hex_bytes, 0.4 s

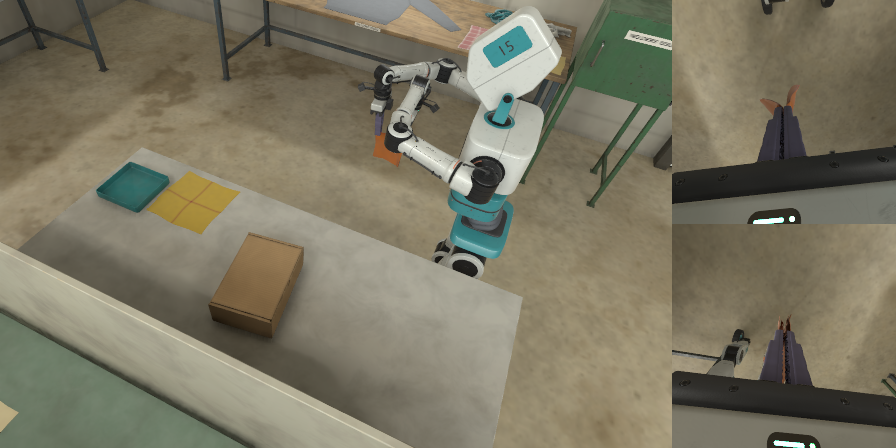R 259 1134 1506, 6 100 -2, 38 0 92, 5. L 358 1134 1465, -6 100 2, -38 0 -93, 2. Base. Camera 1327, 5 75 65, 100 -7 0

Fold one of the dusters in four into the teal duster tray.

800800800800800800FB0800800800800800800FFFAFB800800
